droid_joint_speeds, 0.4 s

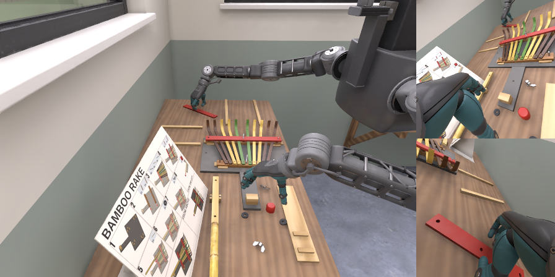R joints 57 47 -39 39 91 -71 -67, 643 -522 7, 0 0 -100, 73 68 0, 27, tips 16 18 106, 16 76 107, 6 44 74, -10 41 66. L joints 46 68 -41 106 90 -66 -21, 529 303 121, 0 0 -100, -65 76 0, 96, tips 15 12 123, 21 -106 124, 4 -106 125, -13 -107 122. Torso joints 277. Base. Camera 771 818 650, -11 -84 -54, -99 14 0

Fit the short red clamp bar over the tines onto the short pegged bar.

[-0.04, -0.06, 0.02, -0.11, 0.00, 0.06, -0.10, 0.72, 0.000, 0.000, 0.000, 0.000, 0.000, 0.000, 0.000, 0.000, 0.000, 0.000, 0.000, 0.000, 0.00, 0.00, 0.00, 0.00, 0.00, 0.00, 0.00, 0.00, 0.000, 0.000, 0.000, 0.000, 0.000, 0.000, 0.000, 0.000, 0.000, 0.000, 0.000, 0.000, 0.000, 0.000, 0.000, 0.000]
